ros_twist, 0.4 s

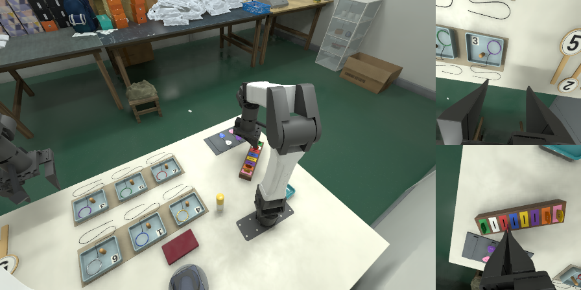R 297 -417 71, 1 -1 -100, -63 77 -1, 0. L 399 292 129, 6 0 -100, -5 100 0, 75. Camera -90 -37 644, 60 -32 -74, -47 -88 0

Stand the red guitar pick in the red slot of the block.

right_twist: {linear: {x: 0.018, y: -0.021, z: -0.029}, angular: {x: 0.00, y: 0.01, z: -0.01}}
right_gripper: {position: 0.000}
left_twist: {linear: {x: 0.000, y: 0.000, z: 0.000}, angular: {x: 0.00, y: 0.00, z: 0.00}}
left_gripper: {position: 0.075}
